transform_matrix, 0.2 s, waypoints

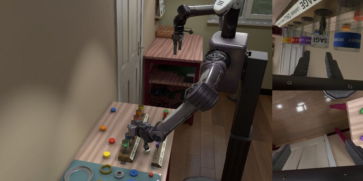R 398 -319 366, 0 0 -100, 0 100 0, 110. L 437 344 128, 67 -65 -36, 69 72 -1, 30. Base. Camera -45 1392 912, 36 -82 -44, -91 -41 1
right matrix: -1.000 0.000 -0.003 0.398 0.000 1.000 -0.002 -0.319 0.003 -0.002 -1.000 0.366; gripper: 0.110
left matrix: -0.263 0.694 0.670 0.437 0.242 0.720 -0.651 0.344 -0.934 -0.009 -0.357 0.128; gripper: 0.030
base: 0.000 0.000 0.000

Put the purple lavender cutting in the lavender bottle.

right matrix: -1.000 0.000 -0.001 0.397 0.000 1.000 -0.001 -0.320 0.001 -0.001 -1.000 0.366
left matrix: -0.571 0.603 0.557 0.360 0.367 0.794 -0.484 0.360 -0.734 -0.072 -0.675 0.125
base: 0.001 0.000 0.001
